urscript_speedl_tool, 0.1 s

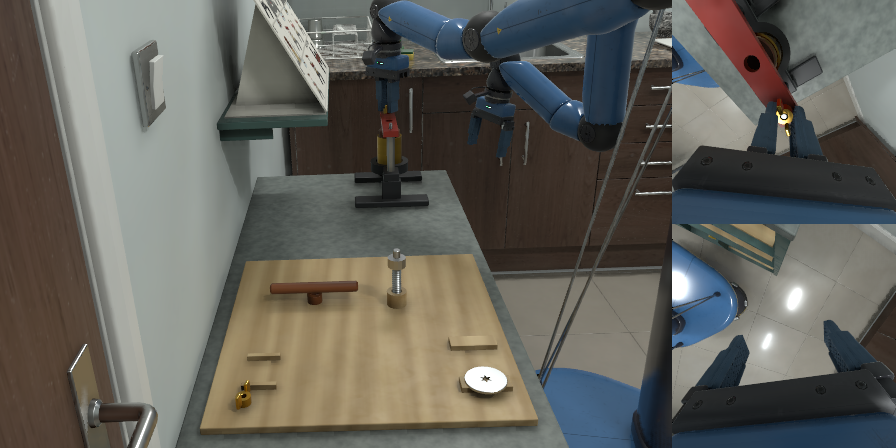R 377 557 1732, -15 99 2, -57 -10 81, 94. L 109 411 1618, 0 100 0, -74 0 68, 20. Base. Camera 1408, -2 40 91, 100 4 0

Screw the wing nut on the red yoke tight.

speedl(in_tool([0.000, 0.000, 0.000, 0.00, 0.00, 0.00]), a=5) # right
rq_move(0) # right
speedl(in_tool([0.000, 0.000, 0.000, 0.01, -0.01, 2.05]), a=5) # left
rq_move(225) # left
set_base([0.000, 0.000, 0.00])
